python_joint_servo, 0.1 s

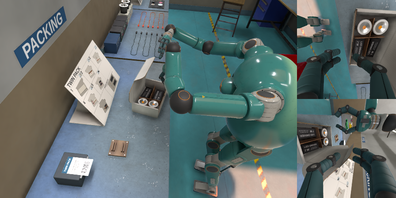R joints 63 46 -12 76 122 -81 -68, 565 -126 261, -1 98 -22, -9 22 97, 30, tips 0 -24 146, 12 23 147, -12 23 147. L joints 101 45 -62 99 -84 93 76, 465 34 183, -2 -12 -99, 100 0 -3, 29, tips 0 24 145, 12 -23 146, -12 -22 147. Torso joints 443. Base. Camera 355 892 901, 18 -69 -70, -95 -30 5
right.servo_j([1.098, 0.803, -0.212, 1.326, 2.132, -1.408, -1.180])
right.gripper.move(0.030)
right.move_thumb(0.000, -0.024, 0.146)
right.move_index(0.012, 0.023, 0.147)
right.move_middle(-0.012, 0.023, 0.147)
left.servo_j([1.759, 0.789, -1.084, 1.721, -1.470, 1.630, 1.328])
left.gripper.move(0.029)
left.move_thumb(0.000, 0.024, 0.145)
left.move_index(0.012, -0.023, 0.146)
left.move_middle(-0.012, -0.022, 0.147)
torso.move(0.443)
base.move(0.000, 0.000, 0.000)

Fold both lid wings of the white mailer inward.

right.servo_j([1.193, 0.848, -0.237, 1.311, 2.047, -1.480, -1.350])
right.move_thumb(0.000, -0.023, 0.146)
right.move_index(0.012, 0.023, 0.146)
right.move_middle(-0.012, 0.023, 0.146)
left.servo_j([1.751, 0.937, -0.994, 1.764, -1.389, 1.649, 1.247])
left.gripper.move(0.030)
left.move_thumb(0.000, 0.023, 0.145)
left.move_index(0.012, -0.022, 0.146)
